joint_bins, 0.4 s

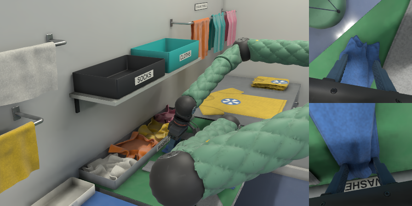R joints 88 26 -109 106 66 -70 85, 743 12 18, 26 0 -97, -2 100 -1, 52. L joints 75 51 -102 137 65 -81 38, 474 148 16, 0 0 -100, 79 62 0, 52. Torso joints 652. Base. Camera 206 1148 684, 46 -82 -34, -88 -48 -1

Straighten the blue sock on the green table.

130 128 129 129 129 127 128 122 128 132 130 131 124 133 127 121 128 128 128 128
